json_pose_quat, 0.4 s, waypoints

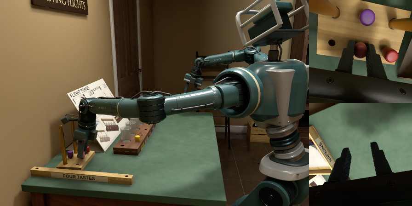R 623 -160 138, 24 18 -95, -78 -54 -30, 35. L 476 627 40, 20 15 -97, 65 -76 1, 21. Base. Camera -461 1009 488, 75 -62 -25, -64 -77 -3
{"right": {"position": [0.623, -0.160, 0.138], "rotation": [0.139, -0.876, 0.458, -0.066], "gripper": 0.035}, "left": {"position": [0.476, 0.627, 0.040], "rotation": [0.037, -0.931, -0.342, -0.122], "gripper": 0.021}, "base": [0.000, 0.000, 0.000]}

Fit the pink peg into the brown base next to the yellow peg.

{"left": {"position": [0.476, 0.627, 0.046], "gripper": 0.000}}
